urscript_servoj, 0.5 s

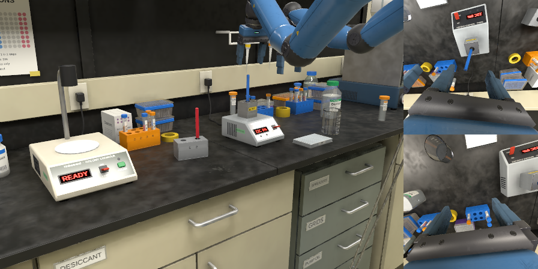R joints 0 49 65 0 -114 0, 682 -216 245, 0 0 -100, 0 100 0, 94. L joints -19 45 81 0 -111 0, 667 15 298, 25 -9 -96, 32 95 0, 72. Torso joints 818. Camera -312 916 410, 79 -55 -28, -58 -82 -2
servoj([0.0005, 0.8535, 1.1386, -0.0001, -1.9927, -0.0004]) # right
rq_move(0) # right
servoj([-0.3286, 0.7917, 1.4186, 0.0015, -1.9396, -0.0004]) # left
rq_move(61) # left
set_torso([0.818])

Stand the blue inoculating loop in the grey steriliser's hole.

servoj([0.0005, 0.8532, 1.1395, -0.0002, -1.9929, -0.0004]) # right
servoj([-0.3288, 0.8025, 1.4334, 0.0020, -1.9697, -0.0002]) # left
